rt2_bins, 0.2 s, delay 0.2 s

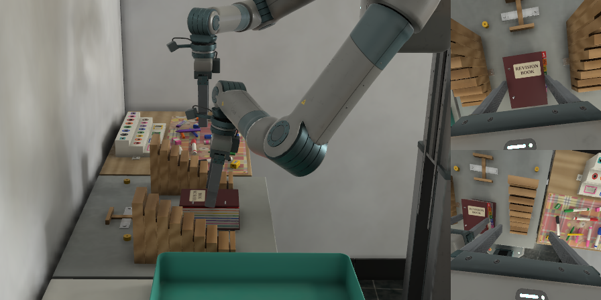R 516 -216 213, 0 0 -100, -1 -100 0, 128. L 493 11 76, 17 1 -98, 0 -100 -1, 104. Base. Camera 477 1567 760, -1 -94 -34, -100 1 1

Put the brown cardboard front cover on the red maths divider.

0 128 128 128 128 128 128 0 128 127 128 128 128 128 1 128 128 128
